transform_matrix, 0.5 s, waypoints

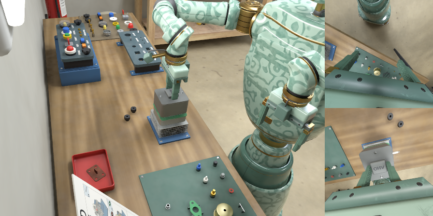R 451 -199 171, -1 -1 -100, -29 -96 1, 41. L 340 138 198, 0 -1 -100, 0 100 -1, 110. Base. Camera 958 368 740, -49 -59 -65, -80 59 6
right matrix: 0.957 -0.290 -0.009 0.451 -0.290 -0.957 -0.011 -0.199 -0.005 0.013 -1.000 0.171; gripper: 0.041
left matrix: -1.000 -0.001 0.001 0.340 -0.001 1.000 -0.008 0.138 -0.001 -0.008 -1.000 0.198; gripper: 0.110
base: 0.000 0.000 0.000

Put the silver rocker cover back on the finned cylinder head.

right matrix: 0.957 -0.290 -0.009 0.451 -0.290 -0.957 -0.011 -0.199 -0.005 0.013 -1.000 0.162; gripper: 0.031
